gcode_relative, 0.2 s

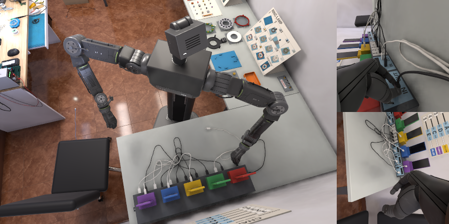R 335 -341 966, 39 -18 -90, 42 91 1, 15, tips 13 20 105, 13 59 105, 6 37 62, -8 34 55, -18 33 50. L 297 480 822, 61 39 -69, -52 85 2, 1, tips 14 -30 104, 13 -48 105, 6 -38 53, -9 -36 47, -18 -35 43. Base. Camera 585 119 2103, -36 -12 -93, -30 95 -1

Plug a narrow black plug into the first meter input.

T1 G91 G1 X-0.2 Y-0.3 Z-0.1
T2 G91 G1 X2.2 Y1.9 Z1.0 A1.0 B0.8 C-0.7 S0.0
